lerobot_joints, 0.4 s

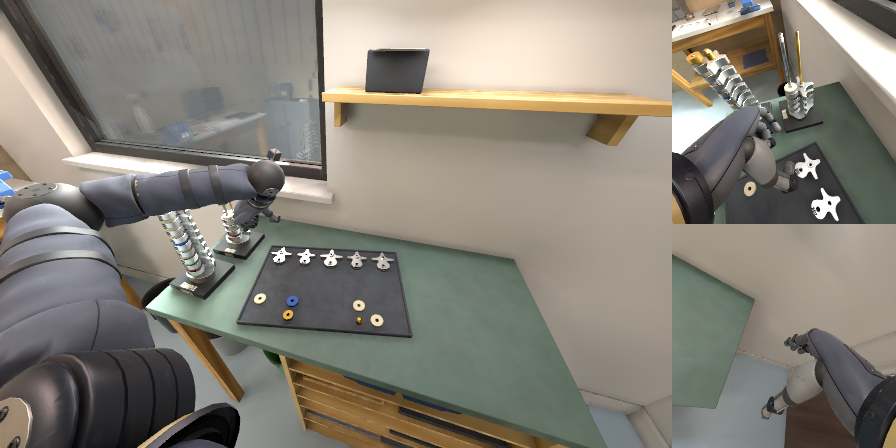R joints -13 121 20 111 99 -52 36, 515 -359 279, 0 0 -100, 100 0 0, 96, tips 15 -12 123, 21 106 124, 4 106 125, -13 107 122, -28 104 102. L joints 121 77 -120 113 -118 103 -28, 473 497 177, 40 5 -92, 38 -92 11, 33, tips 15 -14 108, 15 -80 110, 6 -44 74, -10 -40 66, -21 -39 60. Torso joints 652. Base. Head 30 36. Camera 125 44 559, 70 41 -59, 51 -86 0
{"right_j1.pos": -13.4, "right_j2.pos": 121.2, "right_j3.pos": 19.9, "right_j4.pos": 110.6, "right_j5.pos": 98.8, "right_j6.pos": -51.7, "right_j7.pos": 36.4, "right_grip.pos": 100, "right_thumb_x.pos": 14.9, "right_thumb_y.pos": -12.0, "right_thumb_z.pos": 123.1, "right_index_x.pos": 21.1, "right_index_y.pos": 105.6, "right_index_z.pos": 124.2, "right_middle_x.pos": 3.9, "right_middle_y.pos": 106.3, "right_middle_z.pos": 125.3, "right_ring_x.pos": -12.5, "right_ring_y.pos": 106.7, "right_ring_z.pos": 121.6, "right_little_x.pos": -28.2, "right_little_y.pos": 104.3, "right_little_z.pos": 102.2, "left_j1.pos": 120.5, "left_j2.pos": 76.6, "left_j3.pos": -119.5, "left_j4.pos": 112.6, "left_j5.pos": -117.6, "left_j6.pos": 103.3, "left_j7.pos": -28.1, "left_grip.pos": 34, "left_thumb_x.pos": 15.1, "left_thumb_y.pos": -13.7, "left_thumb_z.pos": 108.4, "left_index_x.pos": 15.4, "left_index_y.pos": -79.7, "left_index_z.pos": 109.7, "left_middle_x.pos": 6.0, "left_middle_y.pos": -43.5, "left_middle_z.pos": 74.3, "left_ring_x.pos": -9.9, "left_ring_y.pos": -40.3, "left_ring_z.pos": 65.9, "left_little_x.pos": -21.0, "left_little_y.pos": -38.7, "left_little_z.pos": 59.8, "t1.pos": 651.9, "forward.pos": 0.0, "left.pos": 0.0, "turn_left.pos": 0.0, "pan.pos": 30.4, "tilt.pos": 36.3}

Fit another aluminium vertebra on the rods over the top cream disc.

{"right_j1.pos": -13.4, "right_j2.pos": 121.1, "right_j3.pos": 19.9, "right_j4.pos": 110.5, "right_j5.pos": 98.9, "right_j6.pos": -51.7, "right_j7.pos": 36.3, "right_grip.pos": 100, "right_thumb_x.pos": 14.9, "right_thumb_y.pos": -12.0, "right_thumb_z.pos": 123.1, "right_index_x.pos": 21.1, "right_index_y.pos": 105.6, "right_index_z.pos": 124.2, "right_middle_x.pos": 3.9, "right_middle_y.pos": 106.3, "right_middle_z.pos": 125.3, "right_ring_x.pos": -12.6, "right_ring_y.pos": 106.7, "right_ring_z.pos": 121.6, "right_little_x.pos": -28.2, "right_little_y.pos": 104.3, "right_little_z.pos": 102.2, "left_j1.pos": 105.0, "left_j2.pos": 57.8, "left_j3.pos": -121.2, "left_j4.pos": 104.5, "left_j5.pos": -118.9, "left_j6.pos": 97.0, "left_j7.pos": -9.3, "left_grip.pos": 34, "left_thumb_x.pos": 15.1, "left_thumb_y.pos": -13.6, "left_thumb_z.pos": 108.5, "left_index_x.pos": 15.3, "left_index_y.pos": -79.8, "left_index_z.pos": 109.7, "left_middle_x.pos": 6.1, "left_middle_y.pos": -43.5, "left_middle_z.pos": 74.4, "left_ring_x.pos": -10.0, "left_ring_y.pos": -40.2, "left_ring_z.pos": 65.4, "left_little_x.pos": -20.6, "left_little_y.pos": -38.6, "left_little_z.pos": 59.9, "t1.pos": 652.0, "forward.pos": 0.0, "left.pos": 0.0, "turn_left.pos": 0.0, "pan.pos": 30.3, "tilt.pos": 36.3}
